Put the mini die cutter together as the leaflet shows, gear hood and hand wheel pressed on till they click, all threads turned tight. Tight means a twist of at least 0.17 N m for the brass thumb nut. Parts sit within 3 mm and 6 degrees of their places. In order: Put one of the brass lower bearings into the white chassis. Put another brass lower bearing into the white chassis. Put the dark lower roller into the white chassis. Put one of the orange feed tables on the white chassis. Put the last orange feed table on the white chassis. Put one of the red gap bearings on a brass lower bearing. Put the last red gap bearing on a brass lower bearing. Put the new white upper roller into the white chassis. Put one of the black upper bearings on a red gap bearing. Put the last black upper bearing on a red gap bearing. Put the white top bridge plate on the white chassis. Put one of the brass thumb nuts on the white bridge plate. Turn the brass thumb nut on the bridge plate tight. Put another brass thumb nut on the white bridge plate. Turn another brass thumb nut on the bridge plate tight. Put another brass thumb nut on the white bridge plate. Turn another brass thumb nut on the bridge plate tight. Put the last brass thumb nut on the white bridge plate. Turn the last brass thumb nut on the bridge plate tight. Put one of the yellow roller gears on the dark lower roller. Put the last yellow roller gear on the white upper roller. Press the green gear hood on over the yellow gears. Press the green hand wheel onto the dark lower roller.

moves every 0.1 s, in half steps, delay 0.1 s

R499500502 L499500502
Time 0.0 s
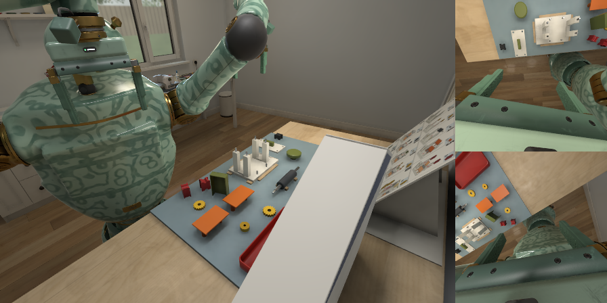C529 R442531350501600500412500452110e382495315 L519536452500600500412500452110e511503384

hold
L496500502502502501500
L489500505504504505500
L483500507504506508500
L477500511507510510500e492496494
L474498516510514514500e489494492
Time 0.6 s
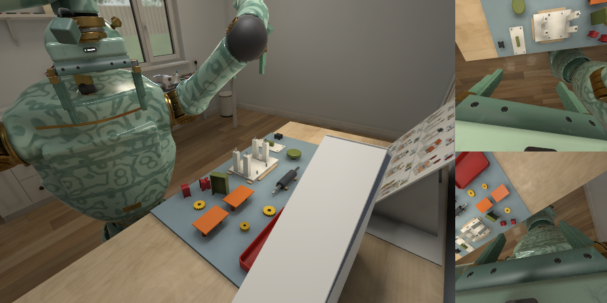C529 R442531350501600500412500452110e382495315 L517536452497600502411498454110e511504384

L467498518513518517500e489496492
L462496522515520520500e491500489
R500498500 L459494527517522524500e491500489
L457490533519526526500e489500487
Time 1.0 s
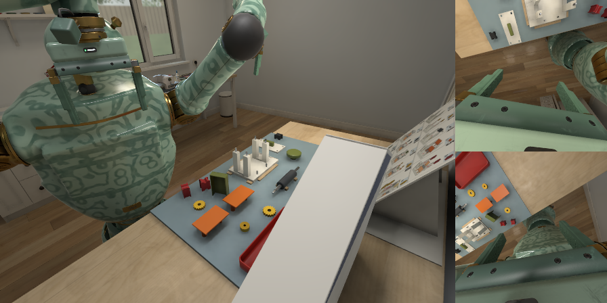C529 R442531350500600500412500452110e382495315 L510536456486598511407491464110e509503382

L456486537520530527500e486500485
L455478542522532531500e486500485
L457472546524534535500e483498486
L461466551528538537500e478498482
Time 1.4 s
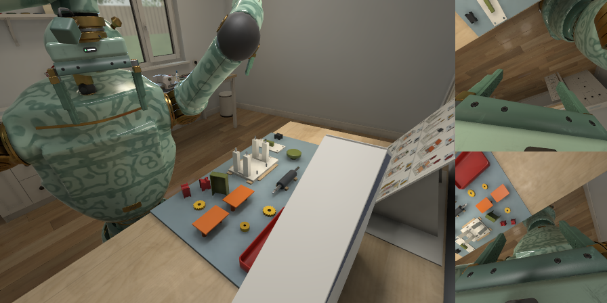C529 R442531350500600500412500452110e382495315 L501533463472591529405476482110e506502379

L469458554528542540500e478500479
L476450554530544541500e479502478
L486444557532546545500e480502480
L499438556533550546500e475502477
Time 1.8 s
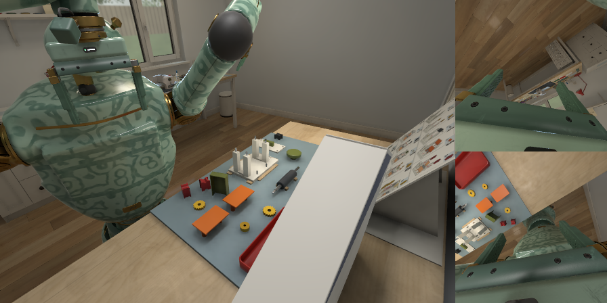C529 R442531350501600500412500452110e382495315 L495525474461573556412452502110e501502376

L513430554535552547500e473502476
L526420546538554550500e471504475
L536410536546552553500e473510473
L546392518555548557500e479522468
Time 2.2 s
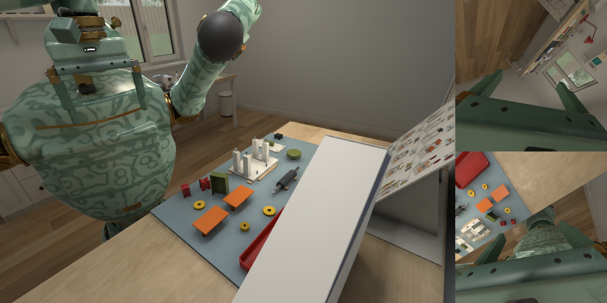C529 R442531350501600500412500452110e382495315 L497511485467543584437423515110e496502371

L555382492562542557500e484534461
L561388470562538551500e489544460
L571410455554536548500e492548460
L580440454542538552500e501548468
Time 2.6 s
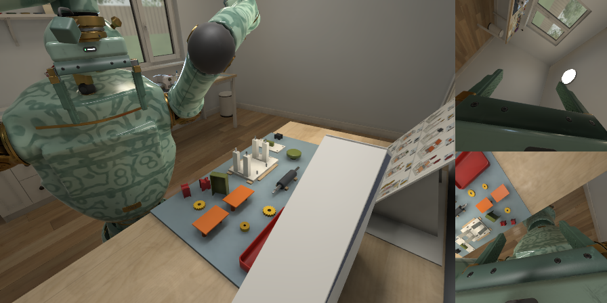C529 R442531350501600500412500452110e382495315 L507488485488495599474404492110e492507364

L574478476522538558500e510534483
L543514516500530559500e525512503
L507540549485522556500e538488530
L482554563475520551500e542472545
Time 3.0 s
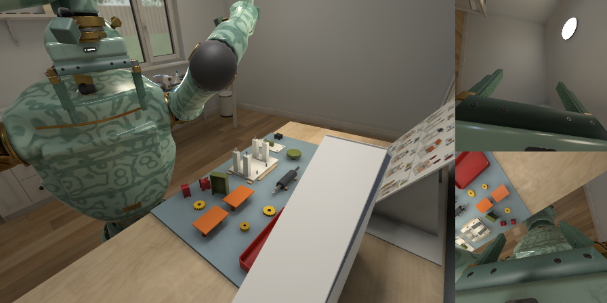C529 R442531349501600500412500452110e382495315 L521482480519480596509403478110e493513361

L471562561473520547500e540464554
L464572550470520545500e538464557
L463576538471522543500e534466559
L469580519472528546500e531470559
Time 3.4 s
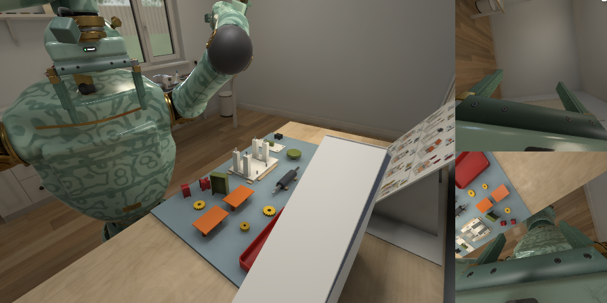C529 R442531350501600500412500452110e382495315 L517493491533503594537407490110e502507371

L487580501476538557500e528474554
L514580478488554578500e522484545
L540576458502576597500e513488529
L555568441513592603500e508494516
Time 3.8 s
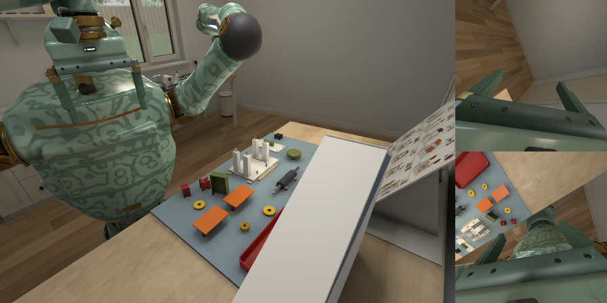C529 R442531350501600500412500452110e382495315 L514511493548538579573433488110e508502382

L553558432518598599500e501496508
L543550433521600591500e499498502
L531546433519600583500e497496500
L519540435516598573500e497496500
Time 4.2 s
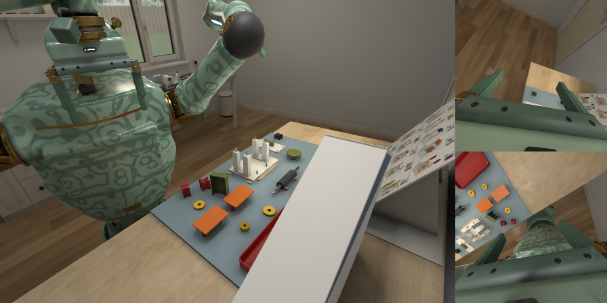C529 R442531350501600500412500452110e382495315 L524524480553568550572495431110e509502384

L510534438513596564500e498498499
L502530442510592559500e500500500
L494524447507586552500e497498500
L489518453505580545500e498500499
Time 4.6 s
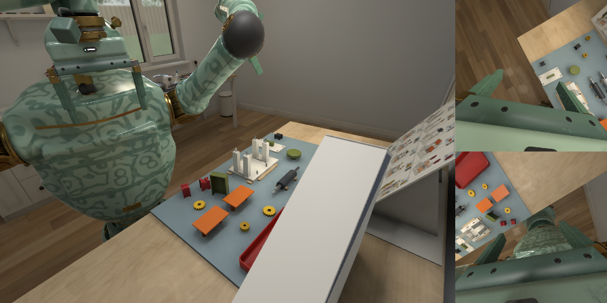C529 R442531350501600500412500452110e382495315 L526532467540588525506525403110e509502384

L483514458501576540500e500500500
L481510464497568535500e500498503
L482506470495562531500e500498503
L484504474496554526500
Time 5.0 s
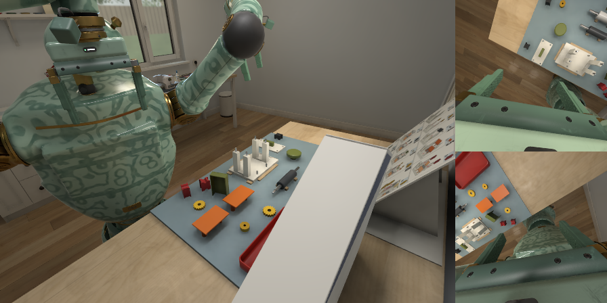C529 R442531350501600500412500452110e382495315 L523535458521597510447520417110e509502384

L484502478496546522500
L486498482494540518500
L487498488495532514500
L490498493497524510500e503502502
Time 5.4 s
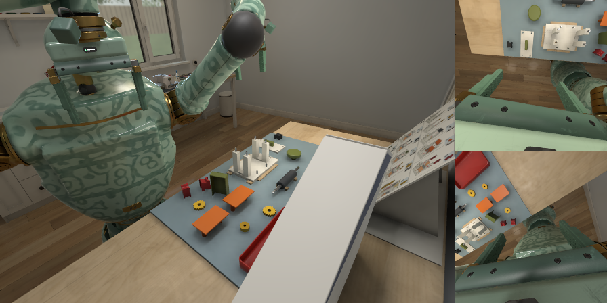C529 R442531350501600500412500452110e382495315 L520536453506600502420506441110e509501384

L492498494497516508500e506506499
Le503502500
L498500499499502502500
hold
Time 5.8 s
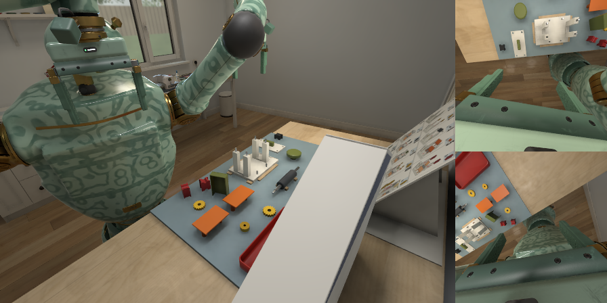C529 R442531350500600500412500452110e382495315 L519536452500600500412500452110e509502384

hold
hold
hold
R497500500497498500500e512512494
